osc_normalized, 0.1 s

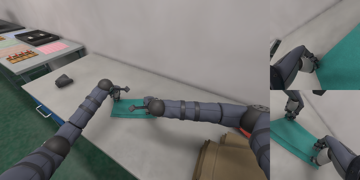R 567 -68 842, 15 1 -99, 99 6 15, 25, tips 15 27 124, 21 66 125, 4 67 125, -12 67 121, -28 69 109. L 669 114 828, 0 -1 -100, -99 13 0, 1, tips 15 -34 125, 21 -51 126, 5 -50 127, -13 -47 122, -28 -49 109. Base. Head 0 42. Camera 134 0 1387, 74 0 -67, 0 -100 0

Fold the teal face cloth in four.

[-0.001, 0.000, -0.038, 0.000, 0.014, 0.000, 0.47, 0.000, 0.000, 0.000, 0.000, 0.000, 0.000, 0.000, 0.000, 0.000, 0.000, 0.000, 0.000, 0.000, 0.000, 0.000, 0.000, 0.000, 0.000, 0.000, 0.000, 0.000, 1.00, 0.000, 0.000, 0.000, 0.000, 0.000, 0.000, 0.000, 0.000, 0.000, 0.000, 0.000, 0.000, 0.000, 0.000, 0.000, 0.000, 0.000, 0.000, 0.000, 0.000]
